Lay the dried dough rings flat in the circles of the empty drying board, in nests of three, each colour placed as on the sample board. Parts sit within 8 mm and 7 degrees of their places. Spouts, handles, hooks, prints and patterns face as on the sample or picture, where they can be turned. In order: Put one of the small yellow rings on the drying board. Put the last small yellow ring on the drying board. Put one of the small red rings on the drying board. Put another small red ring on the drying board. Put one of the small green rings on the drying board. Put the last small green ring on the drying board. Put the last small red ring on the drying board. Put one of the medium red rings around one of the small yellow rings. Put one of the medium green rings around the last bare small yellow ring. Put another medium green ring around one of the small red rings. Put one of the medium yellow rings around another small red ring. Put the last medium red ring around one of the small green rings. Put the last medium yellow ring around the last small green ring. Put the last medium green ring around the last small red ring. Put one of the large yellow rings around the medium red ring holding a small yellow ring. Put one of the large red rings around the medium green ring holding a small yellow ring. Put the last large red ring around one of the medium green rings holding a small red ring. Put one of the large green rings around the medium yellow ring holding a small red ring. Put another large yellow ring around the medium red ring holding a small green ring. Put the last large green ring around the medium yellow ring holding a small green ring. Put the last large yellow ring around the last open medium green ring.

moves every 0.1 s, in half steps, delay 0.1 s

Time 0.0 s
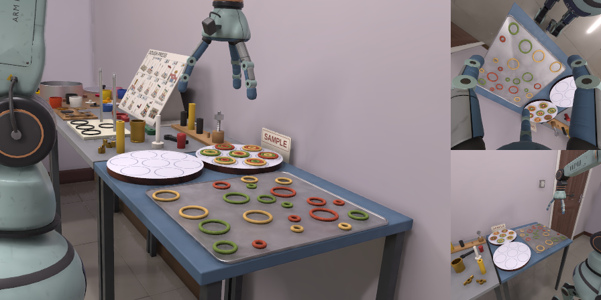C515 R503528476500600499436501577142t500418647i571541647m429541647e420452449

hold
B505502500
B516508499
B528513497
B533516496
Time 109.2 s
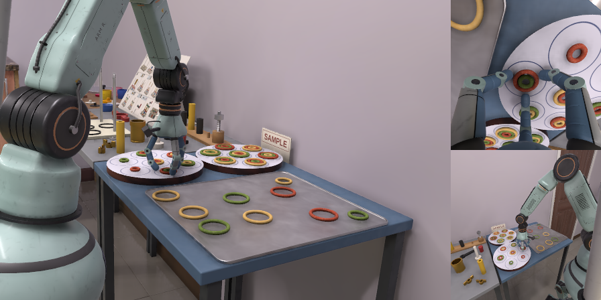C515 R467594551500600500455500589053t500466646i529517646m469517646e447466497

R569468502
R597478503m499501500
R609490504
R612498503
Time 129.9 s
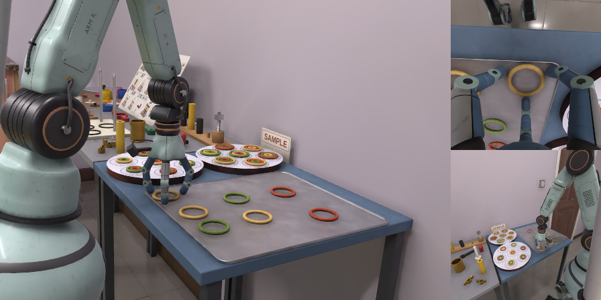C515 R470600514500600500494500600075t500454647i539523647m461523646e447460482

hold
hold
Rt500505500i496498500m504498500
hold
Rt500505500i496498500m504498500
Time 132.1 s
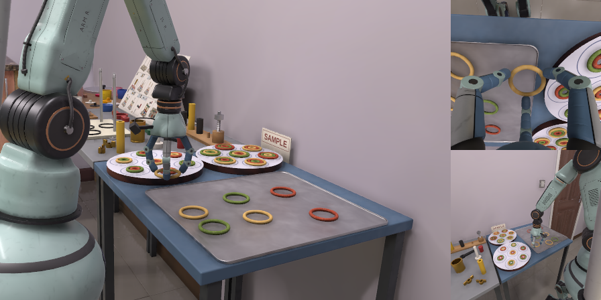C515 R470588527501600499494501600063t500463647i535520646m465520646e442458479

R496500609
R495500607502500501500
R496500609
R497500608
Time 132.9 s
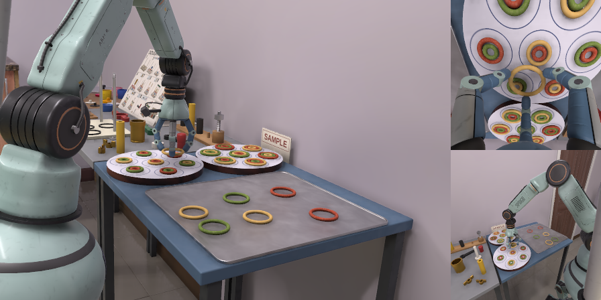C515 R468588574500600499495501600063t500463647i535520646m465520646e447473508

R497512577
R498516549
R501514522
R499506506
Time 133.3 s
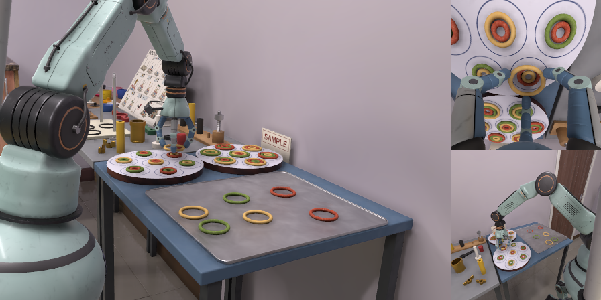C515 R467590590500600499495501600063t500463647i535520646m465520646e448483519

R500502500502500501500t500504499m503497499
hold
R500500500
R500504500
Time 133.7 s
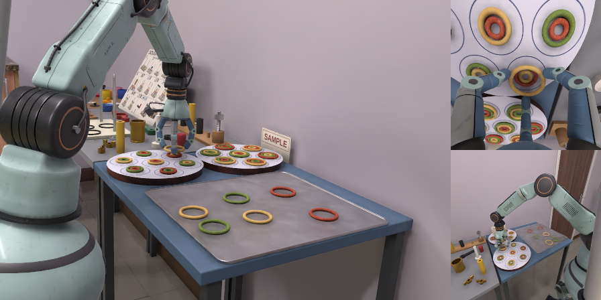C515 R467591592500600500495500600063t500463647i535520646m465520646e448483519

R500512496
R500518496
R501518498
R500514500
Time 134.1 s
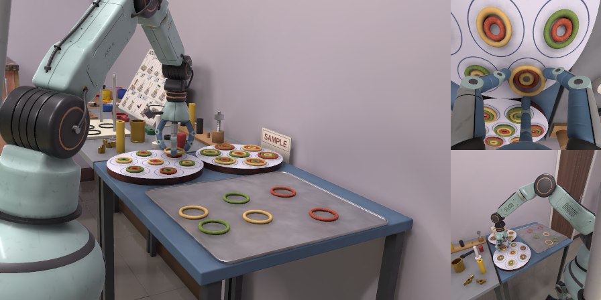C515 R467593591500600500495500600062t500463646i535520646m465520646e448484520

R500510500
R500506500
hold
hold
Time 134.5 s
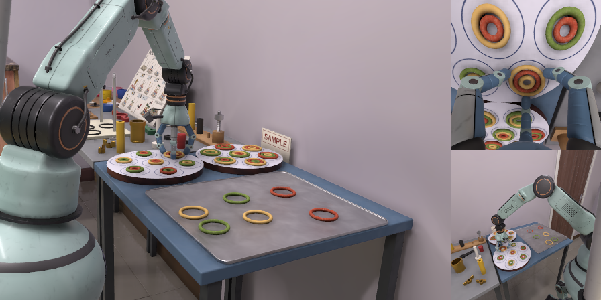C515 R467596591500600500495500600062t500463646i535520646m465520646e448485521

Rt500503500i497498500m503498500
Rt500501500i499499500m501499500
Rt500499500i501501500m499501500
R500498500t500497500i503502500m497502500
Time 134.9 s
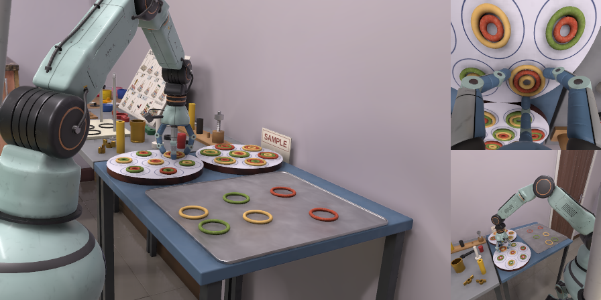C515 R467596591500600500495500600063t500463647i535521647m465520646e448485521

R500486500t500495500i504503500m496503500
R503474497t500492500i504502500m496502500
R526468481t500494500m498501500
R550466461i501500500
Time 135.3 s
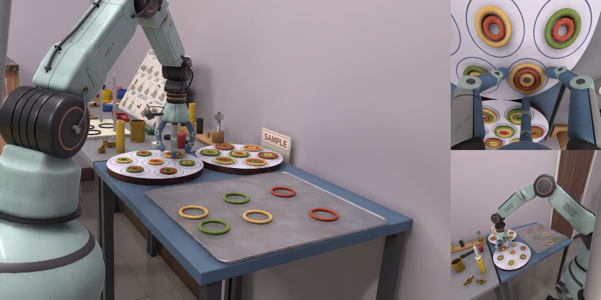C515 R467593591500600500495500600072t500457647i539523647m461523646e448483519

R570476445
R579488439
R583498436
R585498437
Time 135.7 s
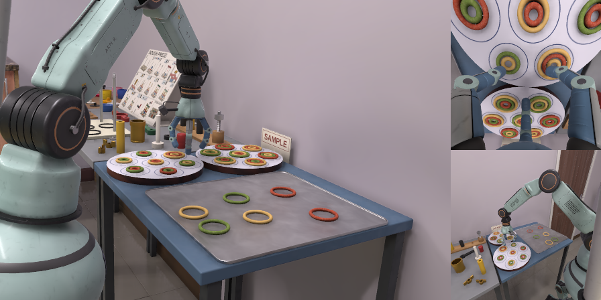C515 R481588580500600500495500600075t500454647i540523647m461523646e453479512

R585500437
R583500436
R584500434
R583500436
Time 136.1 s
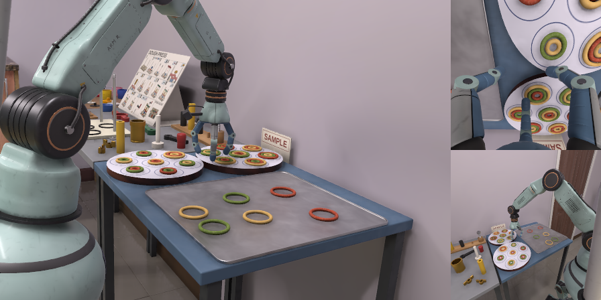C515 R499588566499600500495500600075t500454647i540523647m461523646e460477505

R585500437
R585500437
R585500437
R585502435
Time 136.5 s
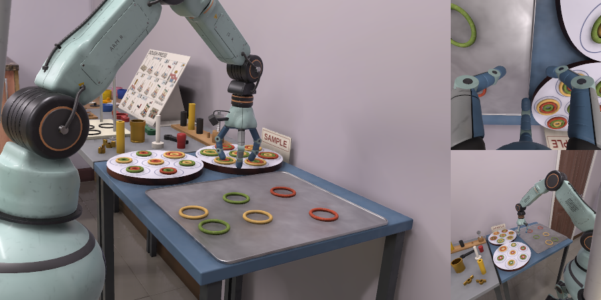C515 R517588552499600500495500600075t500454647i540523647m461523646e467477499

R585504437
R579508439
R576518442
R562530453
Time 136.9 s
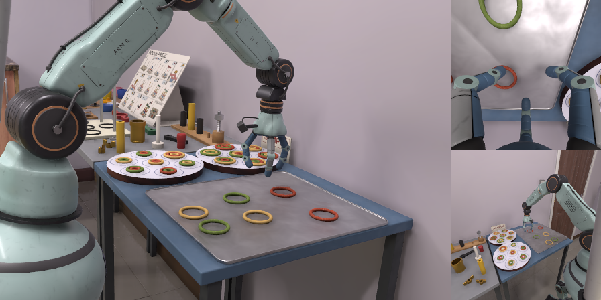C515 R536588538499600500495500600075t500454647i540523647m461523646e476481495

R540534469
R516528488
R505516498
hold
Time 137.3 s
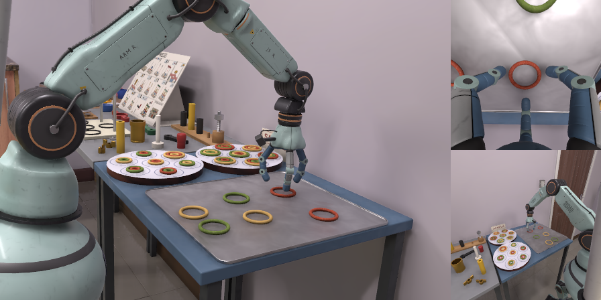C515 R545595531499600500495500600075t500454647i540523647m461523646e482486493

hold
hold
R500510500
R501520498
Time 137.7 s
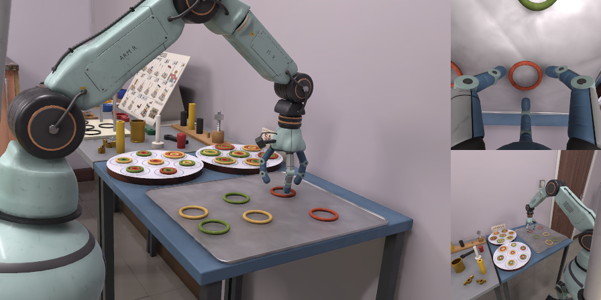C515 R545596531500600500495500600075t500454647i540523647m461523646e482486493

R501522498
R500518500
R498510499
hold
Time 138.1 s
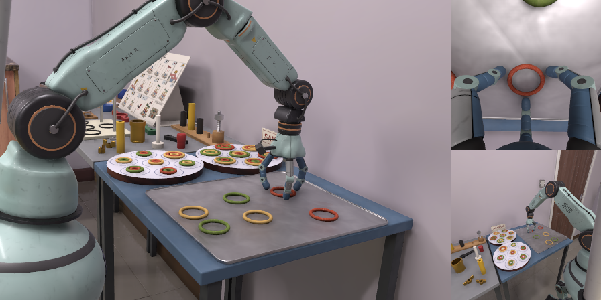C515 R545600531500600500495500600075t500454647i540523647m461523646e484488494

R500502500
hold
Rt500505500i496497500m504498501
R500500500
Rt500505500i496498500
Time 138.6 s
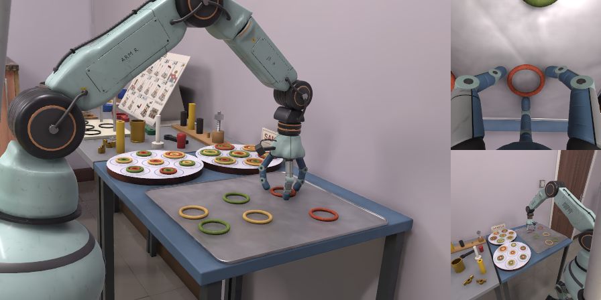C515 R545600531500600500495500600074t500455647i539523647m461522646e484488494

R500502500500500500500t500505500i496498500m504497500
Rt500505500i495498500m505497500
Rt500502500i496497500
Rt500502499i498498499m503498499
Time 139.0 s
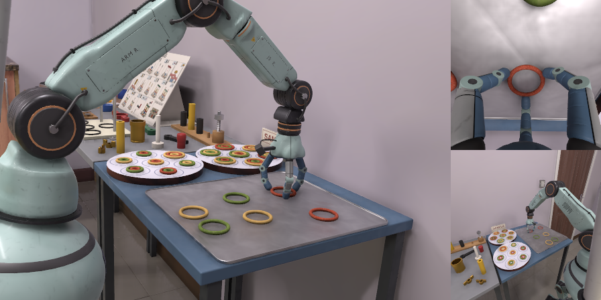C515 R545600531500600500495500600064t500461647i534520647m464521647e483488494

Rt500504499i496497499m505497499
hold
Rm504498499
R500500500
hold
R500496500
R500486500
R497472503
R479454513
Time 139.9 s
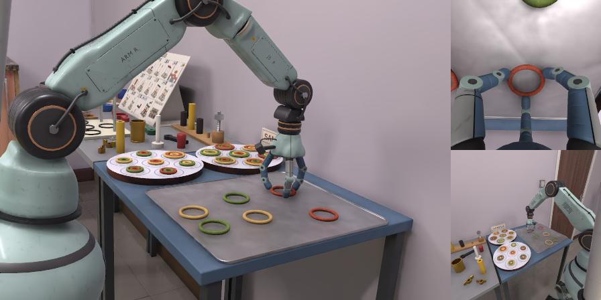C515 R545599531500600500495500600063t500462647i534520647m465520646e483487494

R456446525
R432456540
R417476551
R407490558
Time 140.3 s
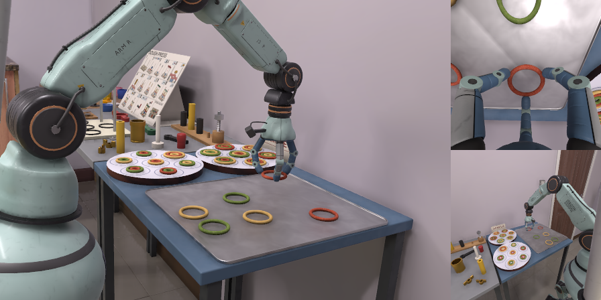C515 R537589536500600500495500600063t500462647i534520647m465520646e476480494

R405496557
R407500558
R407500558
R410500557
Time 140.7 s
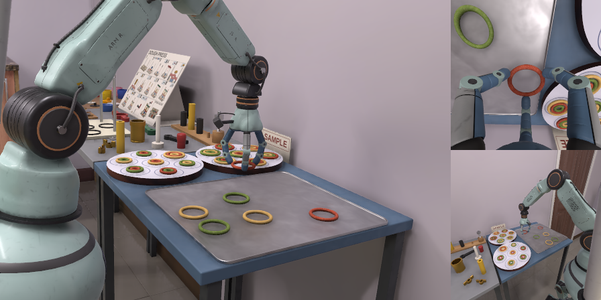C515 R516588549500600500495500600063t500462647i534520647m465520646e466475497

R406500555
R406500555
R411502555
R416506553
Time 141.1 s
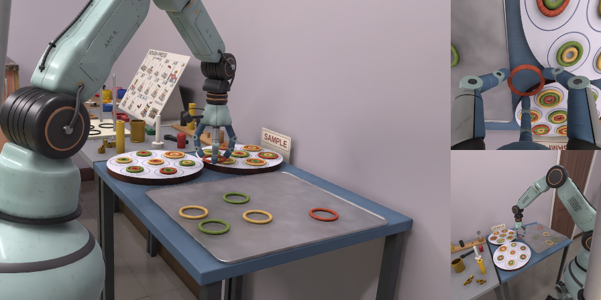C515 R496588561501600500495500600063t500462647i534520647m465520646e458473502

R425510548
R447514531
R470516518
R489510506
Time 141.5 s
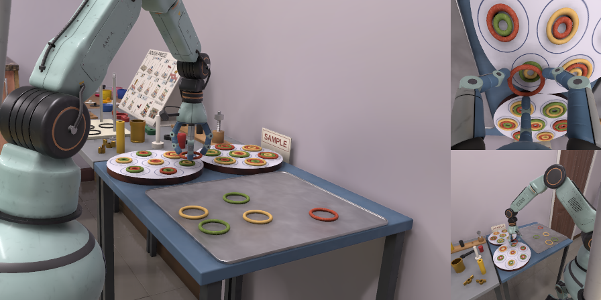C515 R480590571501600500495500600063t500462647i534520647m465520646e452474507

hold
R500500500
hold
R502502501
R500508500
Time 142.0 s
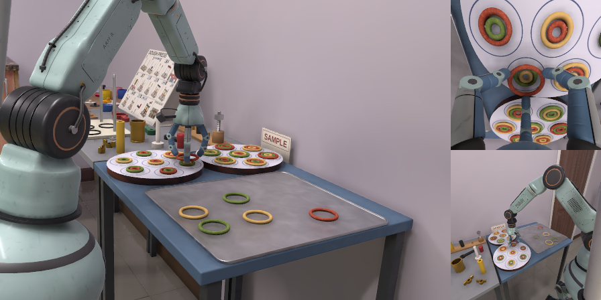C515 R479591572500600500495500600063t500462647i534520647m465520646e452475508

R501516498
R501518498
R500516500
R500514500
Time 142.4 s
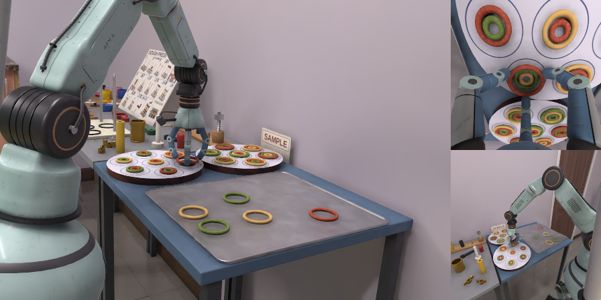C515 R479594571500600500495500600063t500462647i534520647m465520646e453476509

R500510500
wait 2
Rt500502499i496499499m503498499
R500500500t500501500i499500500m501499500
Rt500499500i501500500m499501500
R500498500t500497500i503501500m497502500
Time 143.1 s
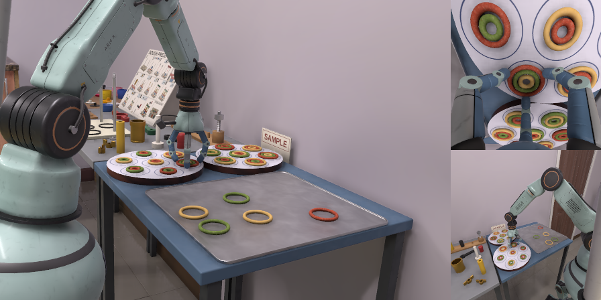C515 R479596571500600500495500600064t500461646i534520646m465520646e453477509

R500486500t500495500i505502500m496503500
R503474497t500494500i505503500m496502500
R525468478500498500500i503502500m498501500
R551466454500496500500
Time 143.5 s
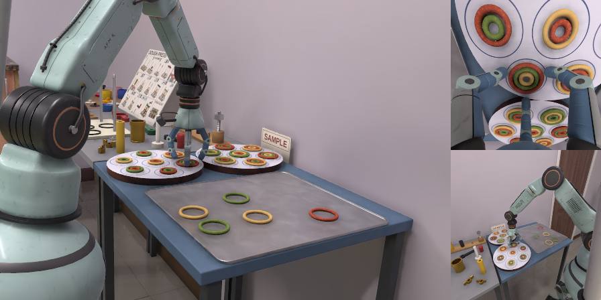C515 R479594571500600500495500600071t500457647i538521647m462523646e452475508

R569476438500494500500
R578488432500494500500
R581498429498494499500
R584500428498494499500
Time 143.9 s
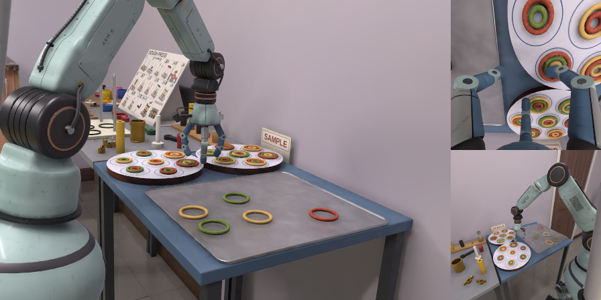C515 R493588559500600501491499600076t500454647i540523647m460523646e456471500

R584500428500492500500
R582500427500492500500
R582500427498492499500
R581500429498494499500
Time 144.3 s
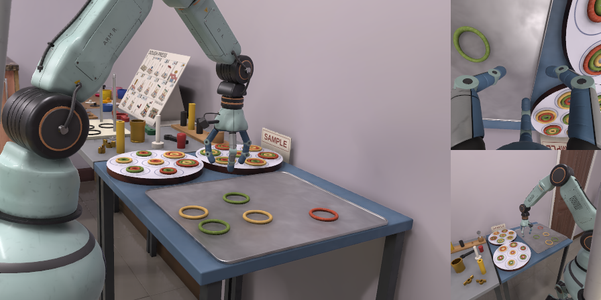C515 R511587543499600501485499599076t500454647i540523647m460523646e463471494

R584500428499494497500
R585500426499492497500
R584500428500492500500
R581502429500492500500
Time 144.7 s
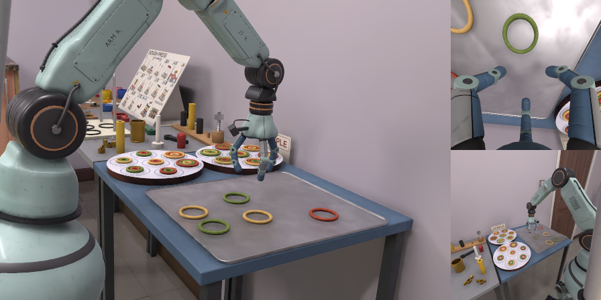C515 R529587527500600500480500598076t500454647i540523647m460523646e470473488

R582500427499492497500
R581500429499494497500
R581502429498494499500
R583508429500492500500
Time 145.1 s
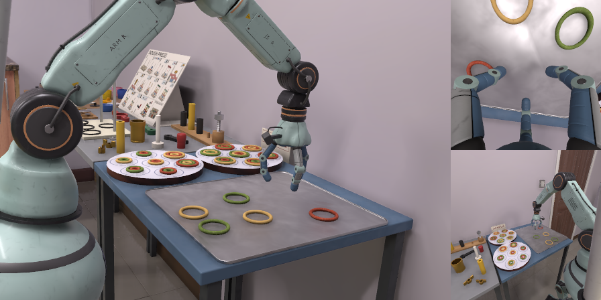C515 R544587514500600500475500597076t500454647i540523647m460523646e479477483

R576520435501492498500
R563532445499494497500
R539532467499496497500
R518528484498496499500
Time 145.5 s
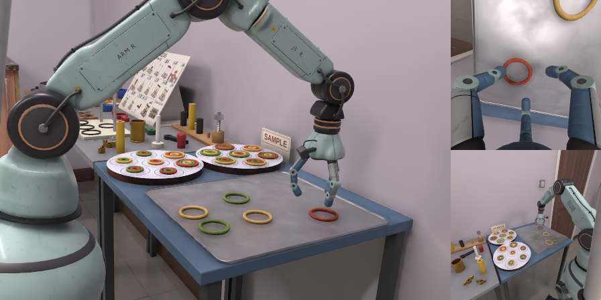C515 R563591498499600500469500595076t500454647i540523647m460523646e489486478

R504516495
R500506500
hold
hold
